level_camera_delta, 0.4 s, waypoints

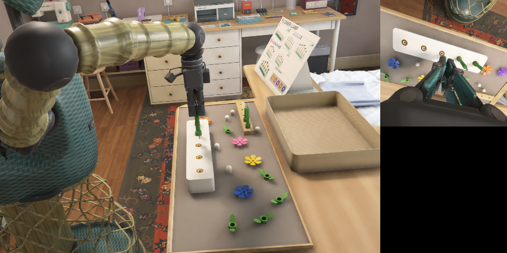R -23 486 974, 1 100 0, 0 0 100, 3. Base. Camera 673, -4 49 87, 100 9 0

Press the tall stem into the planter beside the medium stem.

R496509493499500501497 B500500500
